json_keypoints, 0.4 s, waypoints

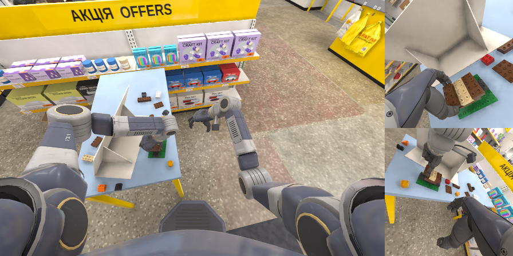R 523 -38 893, 0 0 -100, 34 94 0, 76, tips 15 1 124, 24 92 125, 6 92 125, -10 40 66, -21 39 59. L 439 207 843, 0 -1 -100, 3 -100 1, 57, tips 14 -10 125, 23 -82 125, 6 -83 125, -10 -43 56, -22 -42 51. Base. Head 0 56. Camera 105 1 1514, 56 0 -83, 0 -100 0
{"right": {"points": [522.0, -38.4, 1013.0, 506.1, -83.3, 893.0, 539.0, 6.4, 893.1], "thumb": [14.9, 1.4, 124.3], "index": [23.8, 92.1, 125.2], "middle": [6.4, 91.9, 125.1], "ring": [-9.7, 40.2, 65.9], "little": [-21.2, 39.1, 59.2]}, "left": {"points": [438.8, 207.9, 963.3, 440.1, 168.2, 843.6, 437.6, 245.4, 842.9], "thumb": [14.5, -10.3, 124.5], "index": [23.1, -82.4, 125.5], "middle": [6.3, -82.8, 125.2], "ring": [-9.7, -43.3, 55.7], "little": [-22.0, -41.6, 51.0]}, "base": [0.0, 0.0, 0.000], "head": [0.001, 0.977]}

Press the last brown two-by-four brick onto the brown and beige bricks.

{"right": {"points": [522.0, -38.7, 1013.0, 506.1, -83.6, 892.9, 539.0, 5.9, 893.0], "thumb": [15.0, 1.3, 124.3], "index": [23.8, 92.0, 125.2], "middle": [6.4, 92.3, 125.1], "ring": [-9.8, 40.2, 65.2], "little": [-21.0, 39.1, 59.3]}, "left": {"points": [442.0, 207.9, 954.9, 443.2, 175.5, 835.2, 441.2, 238.0, 834.6], "thumb": [17.0, -49.4, 115.5], "index": [21.4, -61.1, 122.4], "middle": [5.8, -64.0, 120.2], "ring": [-9.8, -42.6, 55.8], "little": [-21.5, -41.2, 51.4]}}
